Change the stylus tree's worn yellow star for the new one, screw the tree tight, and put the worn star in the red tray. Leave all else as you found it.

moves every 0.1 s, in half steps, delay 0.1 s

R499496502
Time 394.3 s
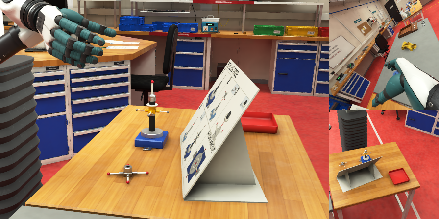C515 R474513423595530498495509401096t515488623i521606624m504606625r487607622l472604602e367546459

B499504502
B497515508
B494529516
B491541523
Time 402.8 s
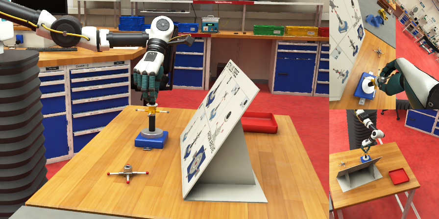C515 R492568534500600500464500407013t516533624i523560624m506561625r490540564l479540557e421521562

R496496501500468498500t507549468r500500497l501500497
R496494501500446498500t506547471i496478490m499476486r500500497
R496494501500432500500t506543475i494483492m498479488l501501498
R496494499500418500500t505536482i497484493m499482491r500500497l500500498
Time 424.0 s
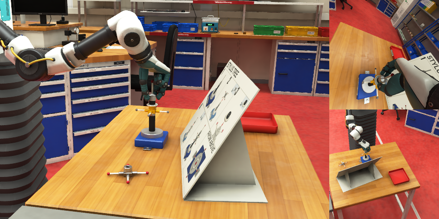C515 R491567534499600500585500552024t517528624i524566625m505567625r490543556l478541551e401549534

R499496504500626498500t498499500i500501500r500498507l501498506
R501498504498626500500t499499500
R501498504499624502500m501501500r500500504l500500503
R501496504499624502500r500500502l500500502
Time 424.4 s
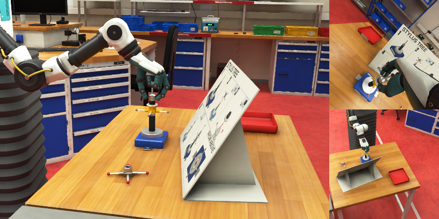C515 R492567534500600501596500473026t515526624i524567625m506567625r490541563l479540557e398554551

R501496504498626500500r500500502l500500502
R501498504496626501500
R501496504497624503500r500500502
R500496502499620502500
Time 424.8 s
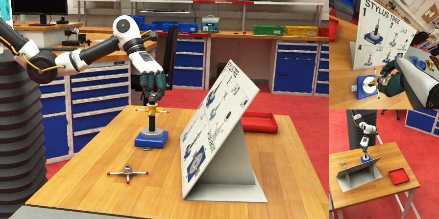C515 R492567534501600501545501411026t515526624i524567625m507568625r490541565l478540559e405546562

R498494500499606502500
R498494500498590500500
R498494500498578500500
R496496501500562500500
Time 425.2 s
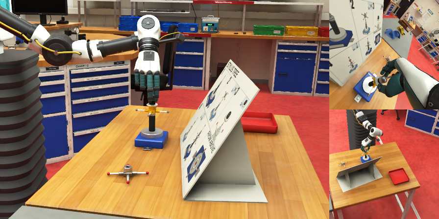C515 R493567534501600500490500401026t515526624i524567625m507568625r490541566l478540559e417529563

R496494501500538500500
hold
hold
hold
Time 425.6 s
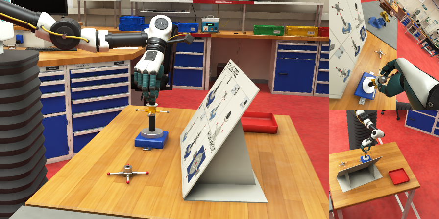C515 R493567534500600500467500405026t515526624i524567625m507568625r490541566l478540559e420522562

R496496501500498500500t500504500i500496500m500495500
R496496501500496500500
R497498503500492500500t500504500m500495500
R499496502500484500500t499504500i500496500m500499499
R499498504500460500500
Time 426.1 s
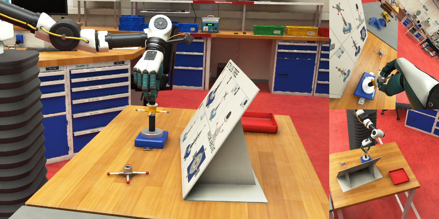C515 R493567534500600500471500404019t516530624i524563625m507564626r490541566l478540559e419525563

R497496505500436500500t500499500i500501500m500498499
R495498503500420500500t501509497i499497499m499493498r500500498
R495496503500402500500t502518494i498492497m499488496r500500497l501500498
R497496503500388500500t502525490i498488496m499486494
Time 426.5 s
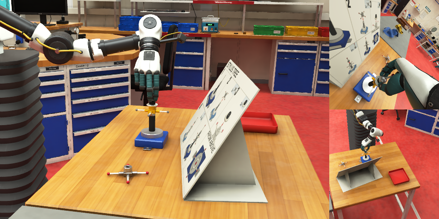C515 R492567534500600501513501401015t516532624i523562625m506563625r490541565l478540559e410540563

R495496503500378498500t501523491r500500497l501500497
R494496501500376498500i499488496m500487495r500500497
R494496501500376498500t500523491l500500498
R496494501498376500500r500500497l500500498
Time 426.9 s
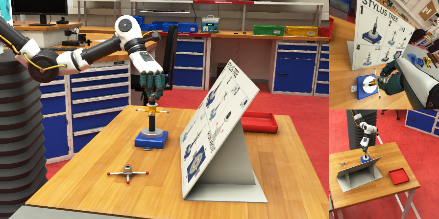C515 R492567534500600501580501440013t517534624i524561625m506562625r490541562l479540556e400552557

R496496501500376500500i498489496l500500498
R496496501500374500500
R496496501502374500500m499487494r499501497l500501498
R496496499502374501500
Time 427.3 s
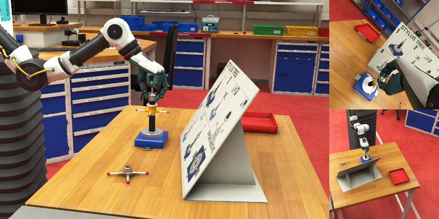C515 R492567534500600499599500517013t516533624i524560625m506562625r491541559l479540554e399552540

R498496499502376501500
R498494499502380501500r500501499l500501499
R498494499502394500500
R498494500502410501500
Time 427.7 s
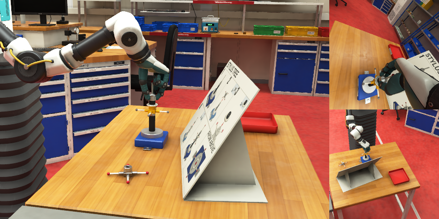C515 R491567533500600499555500583013t516533624i524560624m505562625r490542557l478541552e409539530

R498496500500422502500
R498494500500444502500t499523491r500501499l500500499
hold
R496494501500492500500
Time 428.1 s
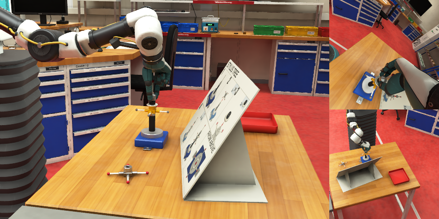C515 R492567533500600500513500599013t517533624i524560625m505562625r490543556l478542551e417526531

hold
hold
R499494502499504502500t499515495i498493498m500491497
R499494502499510502500t500504499i500498499m500498499
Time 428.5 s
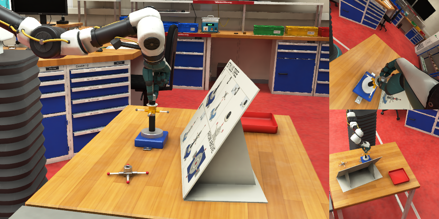C515 R492567533500600500512500599013t516533624i524560625m505562625r490543556l478541551e417526531

R499496502500534500500t500498500i500501500m500501500
R497496503500560500500t500497500i500504500m500503500
R495496503500580500500t500497500i500504500m500504500
R495496503500594500500
